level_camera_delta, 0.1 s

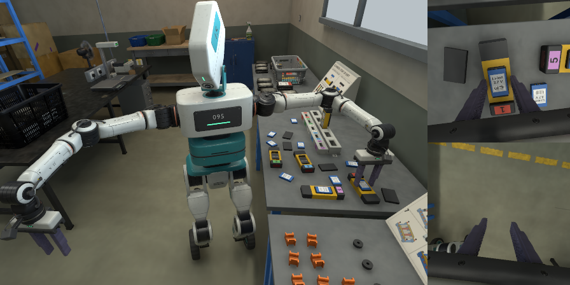R -557 675 462, 0 100 0, -99 0 10, 51. L 617 736 776, 0 100 0, -100 0 3, 51. Base. Camera 1595, -3 53 85, 100 6 0

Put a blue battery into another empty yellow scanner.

R500500500 L510477495500504500500 B500500500
